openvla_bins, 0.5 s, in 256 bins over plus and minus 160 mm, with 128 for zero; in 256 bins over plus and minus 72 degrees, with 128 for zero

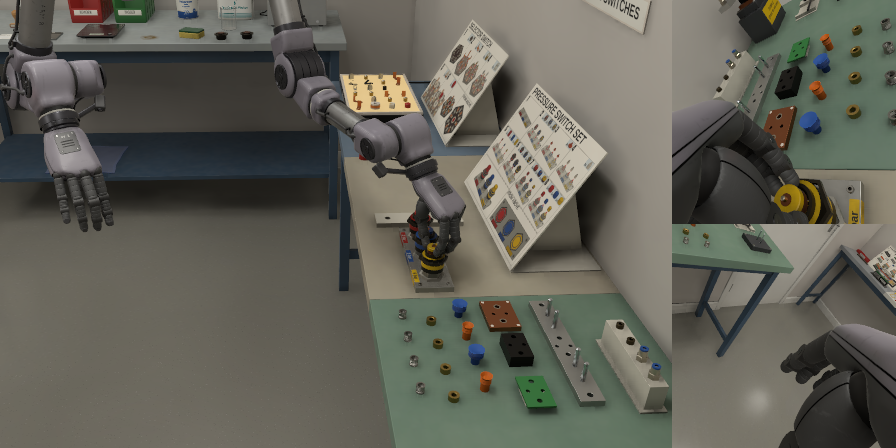R -421 -29 1208, -1 87 49, 55 41 -73, 96, tips 15 -12 123, 26 105 124, 5 106 125, -16 106 122, -40 102 103. L 191 43 1364, -1 88 48, -64 -38 67, 20, tips 14 -27 125, 22 -61 125, 5 -62 125, -12 -43 56, -28 -40 51. Base. Camera 781, 1 -87 -49

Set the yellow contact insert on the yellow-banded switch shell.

128 128 128 128 128 128 255 128 128 128 128 128 128 128 128 128 128 128 128 128 128 128 128 127 128 128 129 128 77 128 134 129 129 122 128 128 122 128 128 128 129 128 128 128 128 128 128
